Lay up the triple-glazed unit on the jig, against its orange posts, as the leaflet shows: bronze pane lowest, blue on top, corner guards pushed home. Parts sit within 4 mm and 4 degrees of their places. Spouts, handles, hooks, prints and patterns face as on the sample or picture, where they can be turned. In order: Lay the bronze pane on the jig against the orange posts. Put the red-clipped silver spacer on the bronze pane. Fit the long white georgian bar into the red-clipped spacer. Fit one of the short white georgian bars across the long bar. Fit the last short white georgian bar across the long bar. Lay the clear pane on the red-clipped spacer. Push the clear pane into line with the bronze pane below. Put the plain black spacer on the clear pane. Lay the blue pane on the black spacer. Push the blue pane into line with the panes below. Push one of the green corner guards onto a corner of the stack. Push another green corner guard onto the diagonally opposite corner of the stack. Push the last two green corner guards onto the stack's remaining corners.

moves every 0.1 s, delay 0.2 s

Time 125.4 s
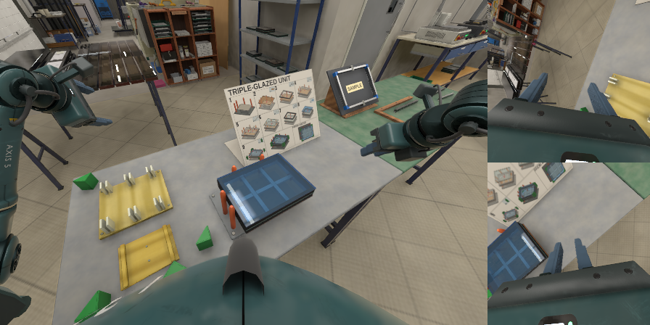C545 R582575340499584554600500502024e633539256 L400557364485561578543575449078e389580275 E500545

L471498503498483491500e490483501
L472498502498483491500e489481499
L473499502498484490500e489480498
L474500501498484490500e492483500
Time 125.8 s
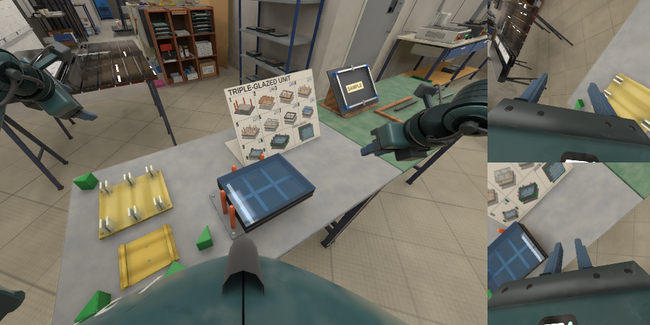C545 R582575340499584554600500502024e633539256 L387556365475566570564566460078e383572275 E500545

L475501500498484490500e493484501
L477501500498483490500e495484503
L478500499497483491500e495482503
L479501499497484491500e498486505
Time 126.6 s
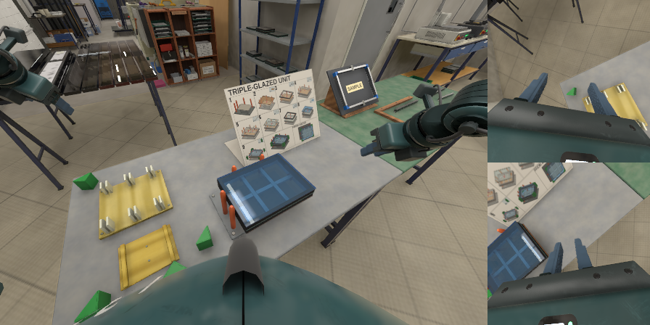C545 R582575340499584554600500502024e633539256 L367557365466579551591541495078e379559277 E500545

L484502497498484490500e500488505
L486502496497484491500e501488506
L488503496497484491500e502488508
L489503496497483490500e502487507
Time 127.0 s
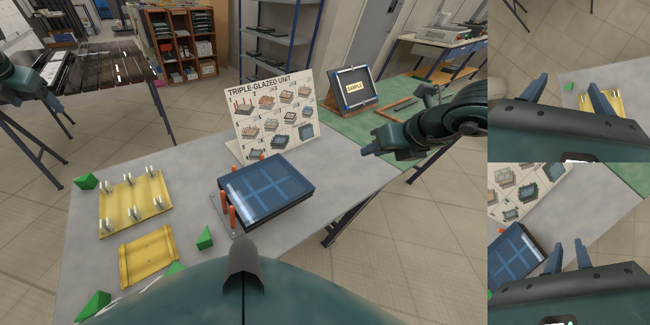C545 R582575340499584554600500502024e633539256 L360558363468585541595528517078e378553278 E500545

L490503495497483490500e502487507
L491503494497484491500e502489506
L493504494496484491500e504490508
L494505494496484490500e504490507
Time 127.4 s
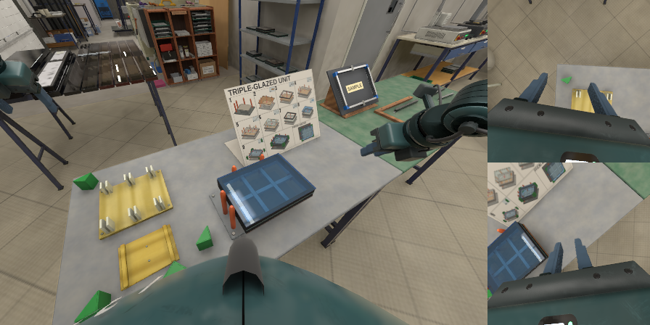C545 R582575340499584554600500502024e633539256 L355559361471591529591516539078e379548281 E500545

L495510494496484490500e503492505
L495518494497484491500e502500503
L495533495497485492500
L496547496497487492500
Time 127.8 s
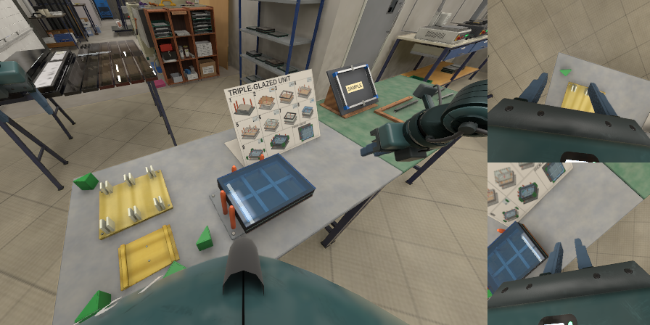C545 R582576340499584554600500502024e633539256 L352563358479596518581506559078e380544284 E500545

L497554497498492494500
L499556498499496497500
L499555499500498499500
L500555500500499500500
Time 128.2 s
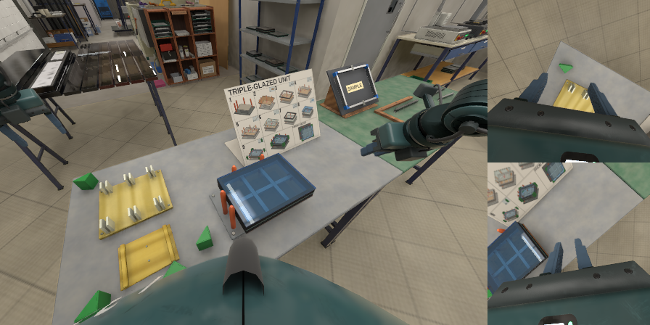C545 R582575340499584554600500502024e633539256 L351582356486598512571501571078e381550283 E500545

L500556501
L501553501
L500533500
L500512500
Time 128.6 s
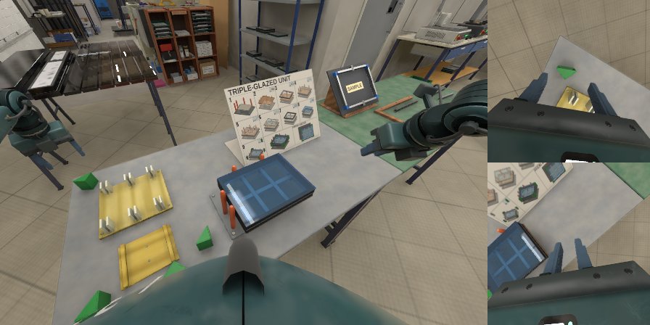C545 R582575340499584554600500502024e633539256 L351605356486598512570501572078e381559279 E500545

hold
hold
hold
hold
L500516500
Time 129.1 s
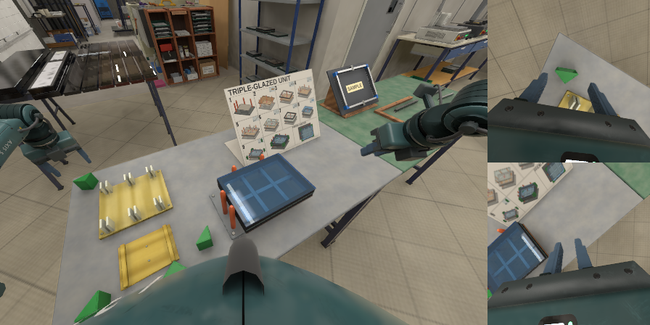C545 R582575340499584554600500502024e633539256 L351611356486598512570501572078e381562279 E500545

L500530500
L500526500
L500509500
hold
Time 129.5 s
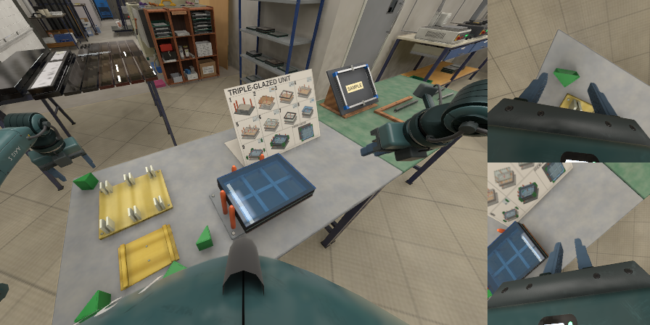C545 R582575340499584554600500502024e633539256 L351619356486598512570501572078e382564279 E500545

hold
hold
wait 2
L498512499499497500500
L496524499499494499500
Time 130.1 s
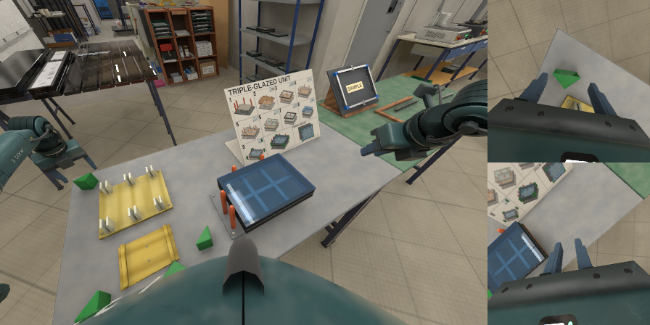C545 R582575340499584554600500502024e633539256 L351620356486598512570501571078e383565279 E500545

L497528499
L498524500
L500522500
L500520500
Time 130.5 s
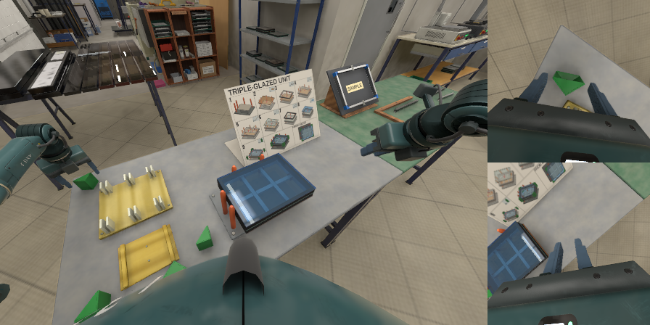C545 R582575340499584554600500502024e633539256 L350627356486599510566501575078e385567281 E500545

L500513500
L500505500
hold
hold
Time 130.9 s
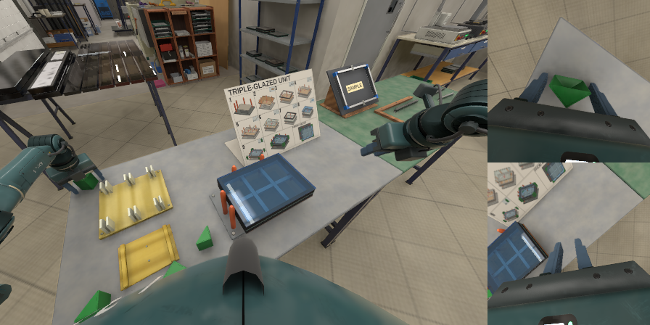C545 R582575340499584554600500502024e633539256 L350635356486599510566501575078e387569283 E500545

hold
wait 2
L500500500500500500467
hold
hold
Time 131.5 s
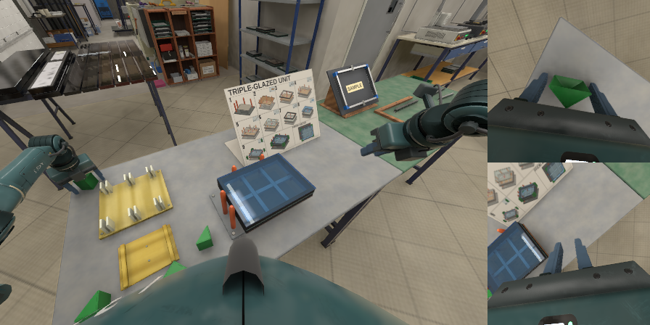C545 R582575340499584554600500502024e633539256 L350635356486598510566501575077e387569283 E500545

hold
hold
hold
L502492500500501500500
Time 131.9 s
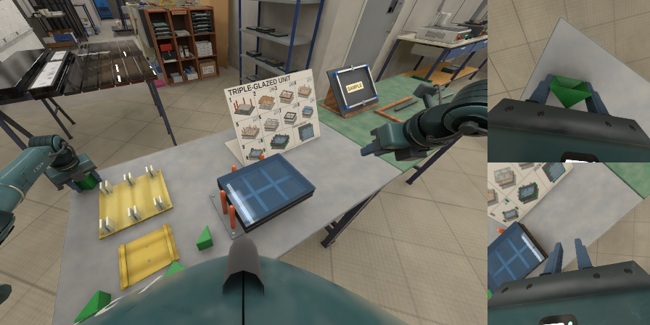C545 R582575340499584554600500502024e633539256 L350635356486598510566501575058e387569283 E500545

L504478498500504500500
L507468495500509500500
L512467493500514500500e485496480
L516469492500518500500e486497480
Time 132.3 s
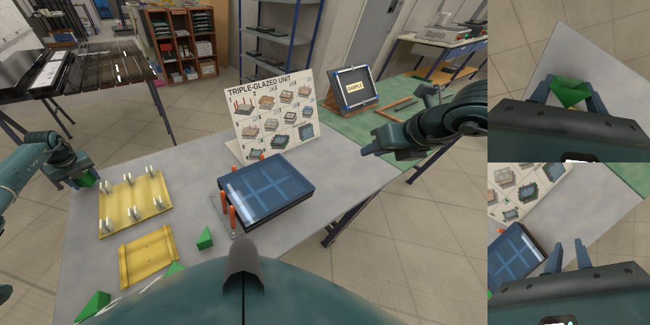C545 R582575340499584554600500502024e633539256 L351629355486598511569502572058e385568281 E500545

L518472490500519500500
L520474489500518499500
L523477488500518499500
L524479488500519500500
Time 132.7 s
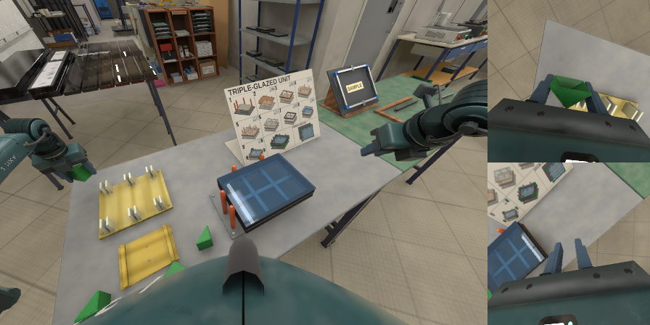C545 R582575340499584554600500502024e633539256 L358617352489598514585502553058e379566272 E500545

L526481487500519500500
L526482486500518500500
L527483486499518499500
L528484485499518499500
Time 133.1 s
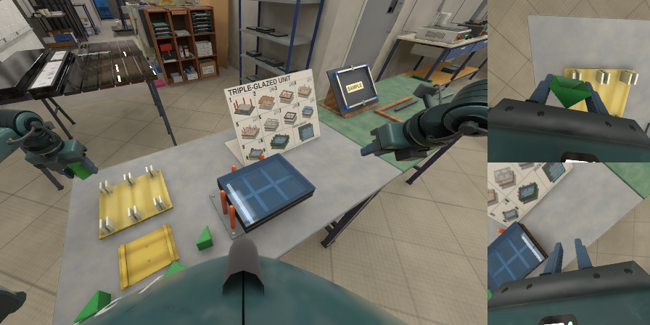C545 R582575340499584554600500502024e633539256 L369608347494598517596501528058e374563264 E500545

L528484486500519500500
L528485485500519500500
L529486485500518499500
L530486485500518499500
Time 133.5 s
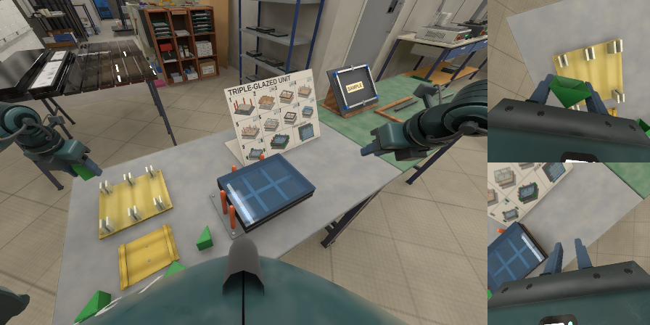C545 R582575340499584554600500502024e633539256 L380601341498598517600501501058e371559259 E500545

L529486484500518500500
L529486484500518500500
L529486484500518500500
L530486485500519500500
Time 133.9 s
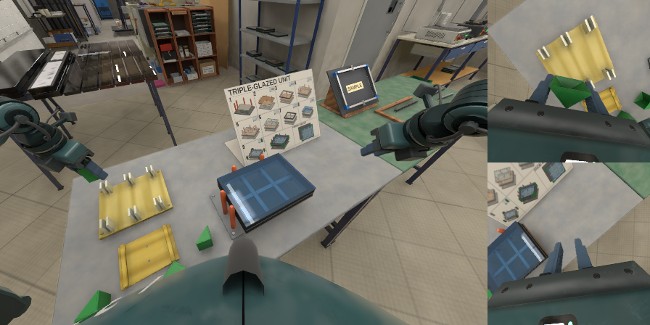C545 R582575340499584554600500502024e633539256 L393595334503598517597501475058e369555255 E500545

L530487484499519500500
L530488484499518499500
L530489484500518499500
L528491485500517500500
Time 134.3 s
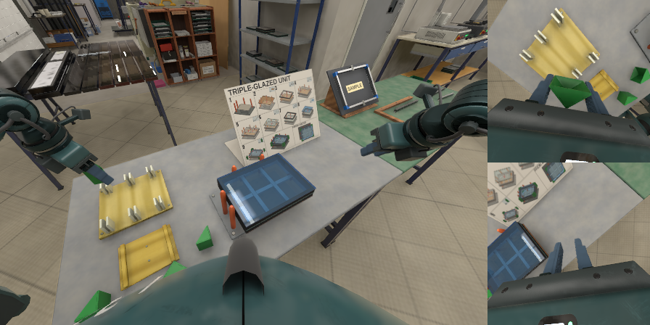C545 R582575340499584554600500502024e633539256 L405590328508599515586501450058e368554255 E500545

L526494486500515500500
L519497490500511500500
L508499495
L502500499
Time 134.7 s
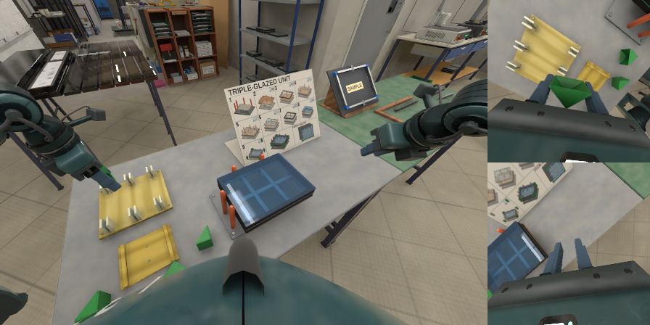C545 R582575340499584554600500502024e633539256 L417586322512599513573500431058e369554257 E500545

L500500500500500499500
hold
hold
B500498503
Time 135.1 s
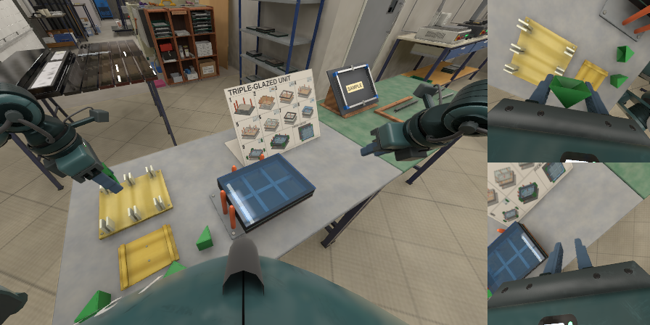C545 R582575340499584554600500502024e633539256 L418586321512598513571500429058e369555257 E500545

B501492510
B502483521
B502476530
B503471536
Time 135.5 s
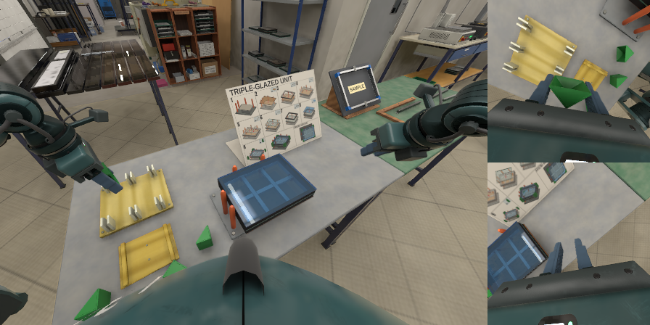C545 R582575340499584554600500502024e633539255 L418586321513598513571500429058e369555258 E500545

L500500500 B503470538
B503472536
B502477529
B501484520
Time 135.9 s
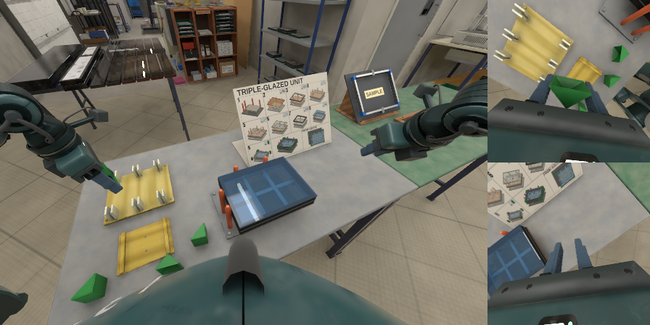C545 R582575340499584554600500502024e632539254 L418586321512598513571500429058e368554258 E500545

B501493509
B500495507
B499489515
B498479527
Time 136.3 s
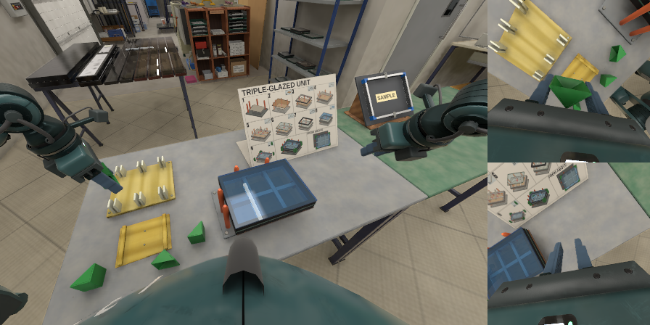C545 R582575340499584554600501502024e633539256 L418586321512598513571500429058e369554257 E500545

B498472535
B498470538
B498471538
B498475532
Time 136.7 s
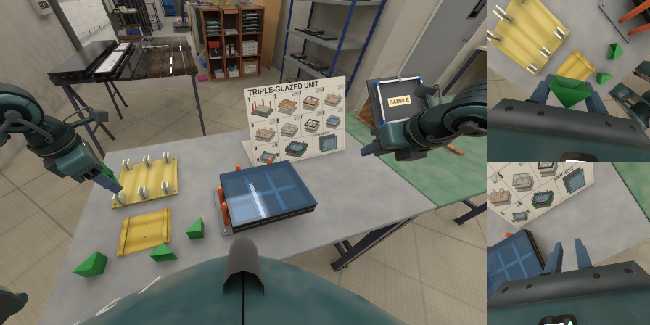C545 R582575340499584554600500502024e631539254 L418586321512598513571500429058e368554259 E500545

B499481524
B499490512
B499495507
L498501500499500500500 B497492512
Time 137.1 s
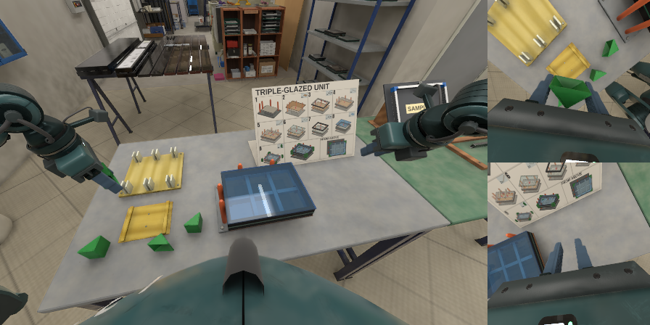C545 R582575340499584554600501502024e632539255 L418586321512598513571500429058e368554257 E500545

B496483524
B494474533
B493470538
B492470538
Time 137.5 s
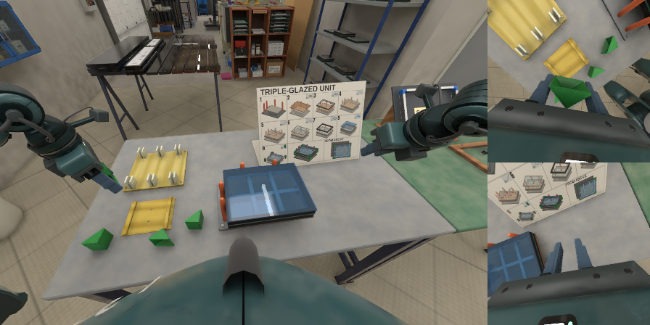C545 R582575340499584554600500502024e632539254 L418586321512599512571500429058e369555259 E500545

L500500500 B493473535
B495479527
B497488516
hold
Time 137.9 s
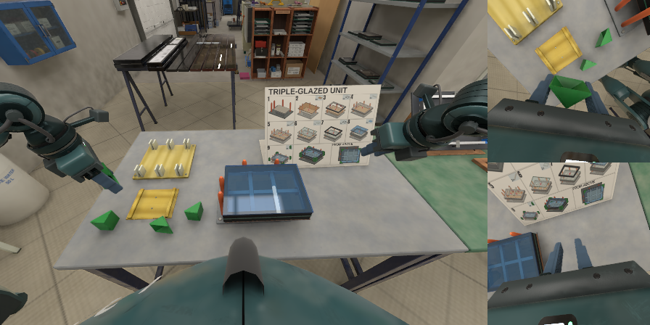C545 R582575340499584554600500502024e632539255 L418586321512599512571500429058e368555259 E500545

hold
hold
hold
hold
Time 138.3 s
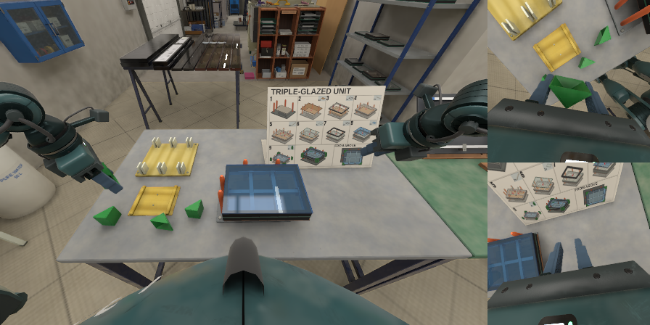C545 R582575340499584554600500502024e633539256 L418586321512599512571500429058e370555257 E500545

hold
hold
R483504499498498499500 L489500500
R465507497497496499500 L479500500
R453510497495494498500 L475500500500501500500
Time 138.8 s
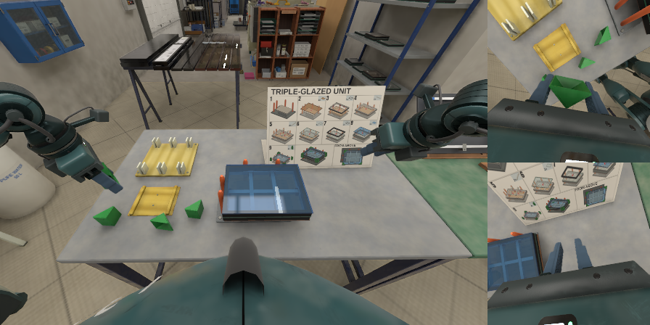C545 R581575340499584554600500502024e632539258 L418586321512599512571500429058e369554256 E500545

R449511496495493498500 L478501500
R448511496495493498500 L487500500
R448510496495493498540e473503547 L495500499
R448510496494493498540e468502547
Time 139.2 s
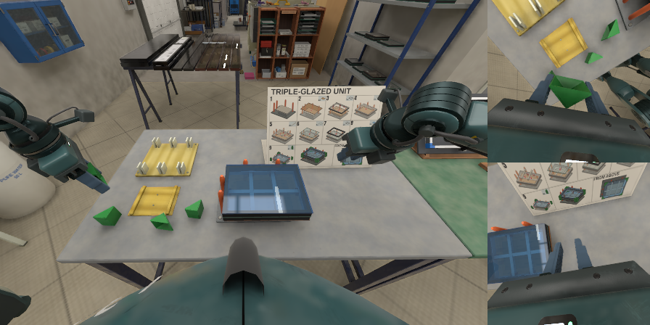C545 R564579339497587548600498509024e628541271 L409586321512599512570500429058e367549251 E500545

R448509496494493498540e466504544 L500500500
R447509495494493498540e462505542
R447509495495494498500e459504539
R448509495495494498500e457502535
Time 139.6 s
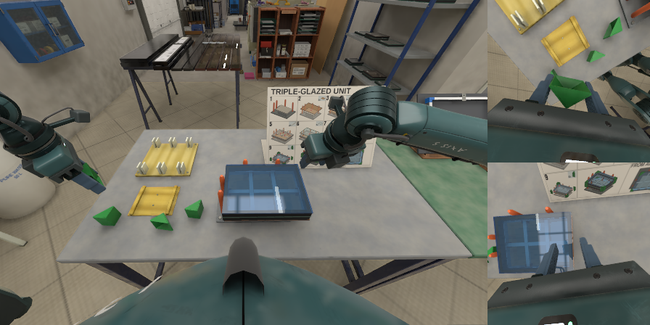C545 R542583337495591541598496519047e615543290 L408586321512599512570500429058e367548250 E500545

R448508496495493498500
R448507496495493499500
R447508495495493499500
R447508495495494499500
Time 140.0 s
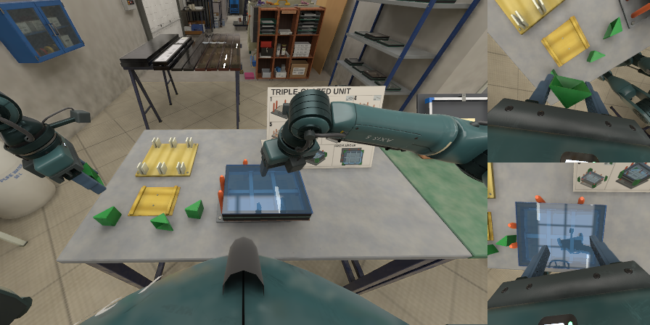C545 R520587335495594533596495529078e597544305 L408587321512599512570500429058e367548250 E500545

R447508495495494498500
R448508495495493498500
R448508495495493498500
R448510495494493499500
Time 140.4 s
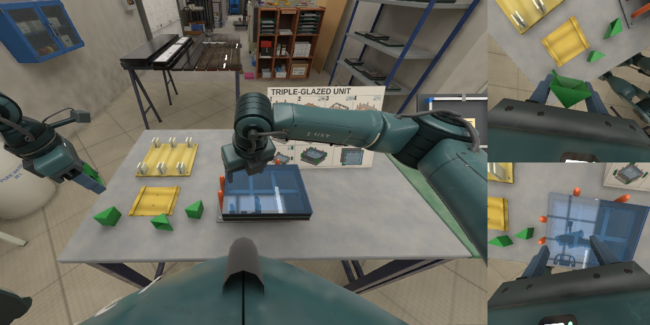C545 R497591333495597525592495538078e575546314 L408587321512599512570500429058e367548250 E500545

R449512496494493499500
R451517496494493499500
R455523495494492498500
R466534496494492498500
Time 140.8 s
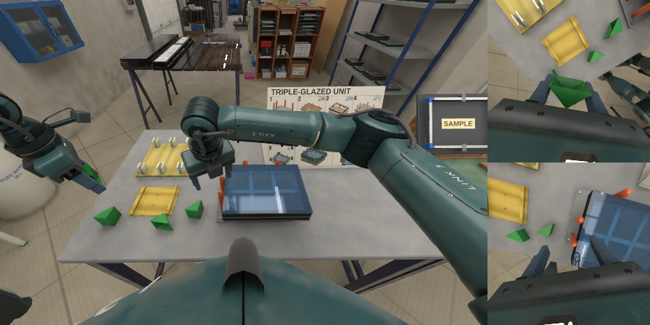C545 R476595331496599516588496548078e553547316 L408586321512599512570500429058e367548250 E500545

R478542498495493499500
R490544499495494499500
R497538499496495499500
R500523499498497500500
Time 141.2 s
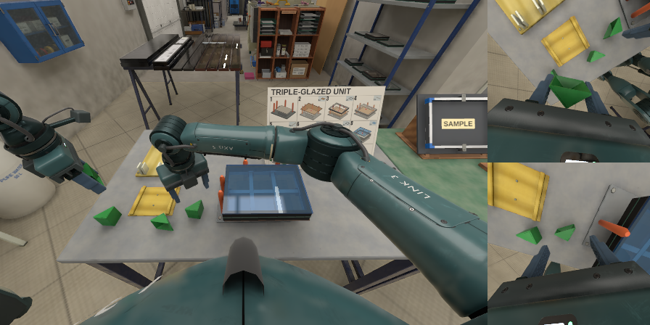C545 R460611329498600506581498558078e535555311 L408587321512599512570500429058e367548250 E500545

R501509500
hold
hold
hold
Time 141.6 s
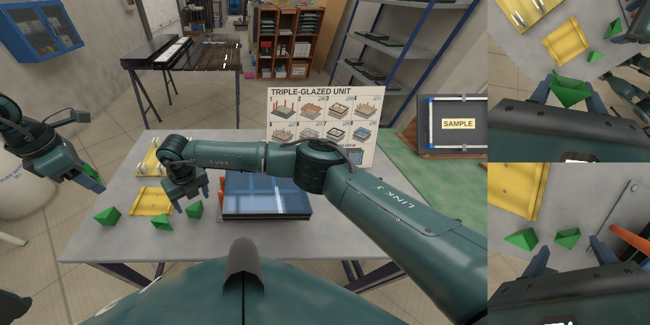C545 R460619329498600503579500561078e534558310 L408587321512599512570500429058e367548250 E500545

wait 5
R501499500
hold
R500500500
hold
